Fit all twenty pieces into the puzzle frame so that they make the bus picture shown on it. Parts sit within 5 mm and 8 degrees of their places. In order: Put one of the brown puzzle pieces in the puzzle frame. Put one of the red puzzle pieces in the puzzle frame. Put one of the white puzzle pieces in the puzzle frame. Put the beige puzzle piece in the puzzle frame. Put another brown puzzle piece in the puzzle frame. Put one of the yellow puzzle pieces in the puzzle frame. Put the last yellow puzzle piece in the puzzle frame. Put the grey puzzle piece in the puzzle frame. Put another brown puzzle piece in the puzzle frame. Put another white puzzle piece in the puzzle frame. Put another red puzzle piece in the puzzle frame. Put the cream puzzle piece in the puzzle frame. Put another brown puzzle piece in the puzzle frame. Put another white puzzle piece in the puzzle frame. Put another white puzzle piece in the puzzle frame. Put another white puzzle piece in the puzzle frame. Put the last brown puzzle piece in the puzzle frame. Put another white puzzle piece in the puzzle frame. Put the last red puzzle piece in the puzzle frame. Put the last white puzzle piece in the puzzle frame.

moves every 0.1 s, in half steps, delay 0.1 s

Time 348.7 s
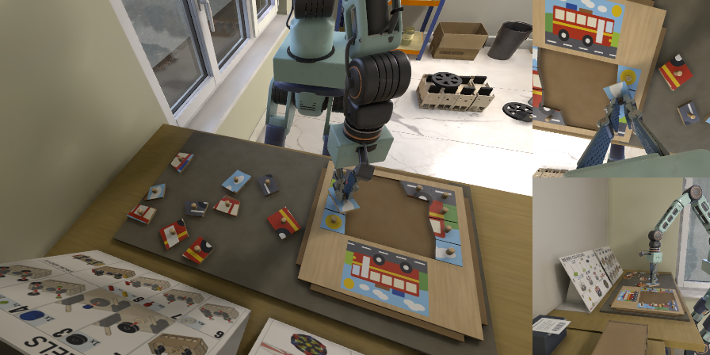C552 R538622326500600499402500482010e527490386

R553500463499464498500
R554498461500462500500
R554498461498462501500
R554500461498464501500
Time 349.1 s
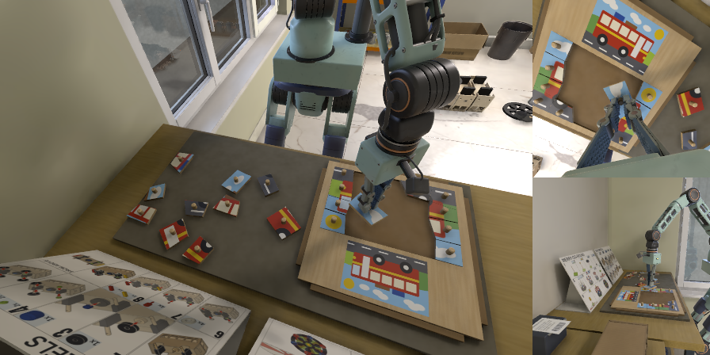C552 R552622316500600499413500451010e530496381

R552500461500464500500e508534472
R554500461500464500500
R551504462497464499500
R548508466497464499500
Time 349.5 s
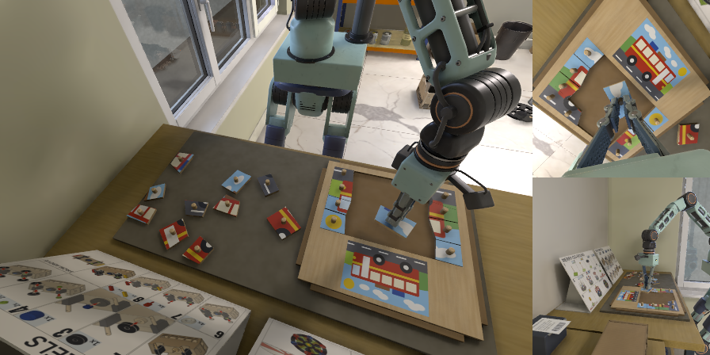C552 R562622308500600499427500432010e533504374

R542516471500464500500
R533520475500466500500
R523524482497474499500
R513524489497482499500
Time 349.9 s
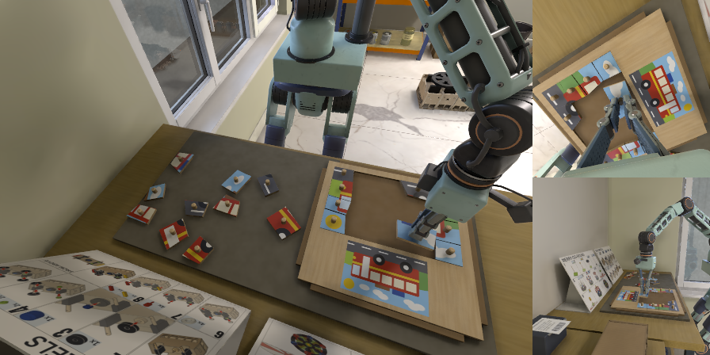C552 R571625302500600500448500415010e536511369

R507518497
R504512498500498500500
hold
hold
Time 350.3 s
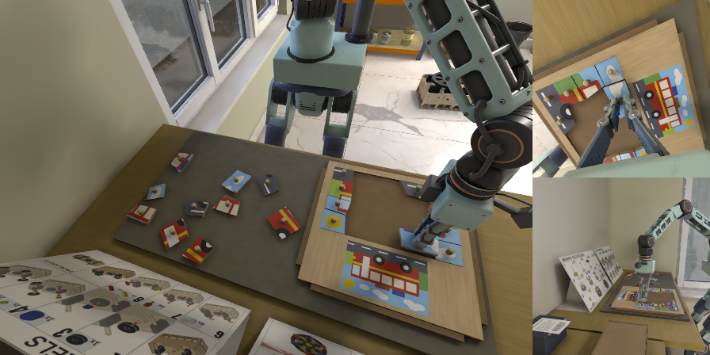C552 R572629301500600499453499412010e536513368

R498500501500500500500
hold
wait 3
R500502500
R500508500
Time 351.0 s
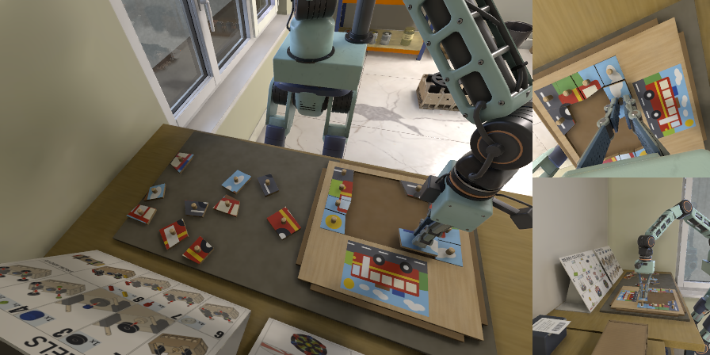C552 R572629301500600499453499412010e536513368

R498510501
R498512501
R500512500
R502510499
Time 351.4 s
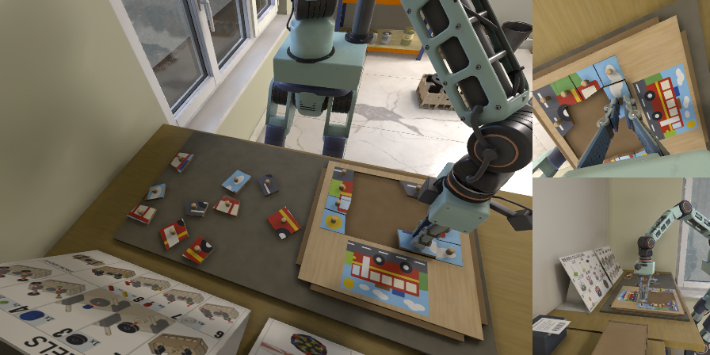C552 R572631301500600499453499412010e536515367

R503506496
R502502495
R500502496500498500520
hold
